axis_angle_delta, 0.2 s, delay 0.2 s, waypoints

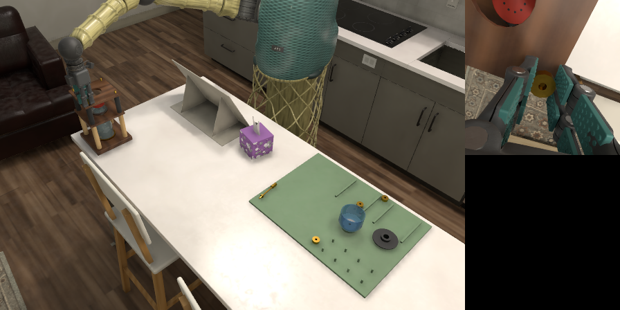R 909 -582 289, 0 1 -100, 31 95 1, 23. Base. Camera 1917 541 1250, -67 -30 -67, -42 91 1

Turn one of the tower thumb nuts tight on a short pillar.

position: 0.0 0.0 0.1; rotation: -0.01 0.00 -1.00 47.8; gripper: 0.0
base: 0.0 0.0 0.0
